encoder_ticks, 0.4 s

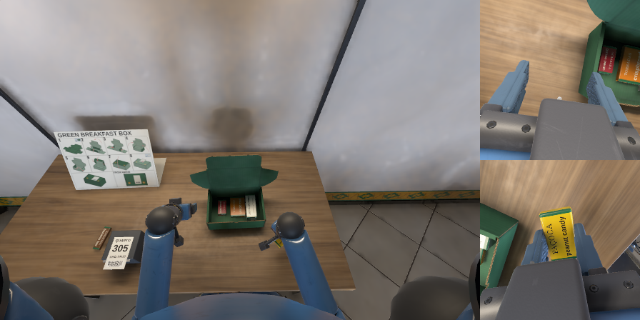R joints -19 -19 127 -8 -102 68, 329 -165 114, 14 -10 -99, -78 -63 -4, 37. L joints -2 -19 134 -2 -82 5, 421 215 181, 54 3 -84, 7 -100 1, 78. Torso joints 761. Base. Camera 105 -1 880, 62 0 -79, 0 -100 0
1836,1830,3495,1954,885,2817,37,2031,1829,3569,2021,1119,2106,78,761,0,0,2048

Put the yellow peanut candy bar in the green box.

1751,1983,3406,1980,871,2622,0,2031,1830,3568,2022,1119,2106,78,761,0,0,2048
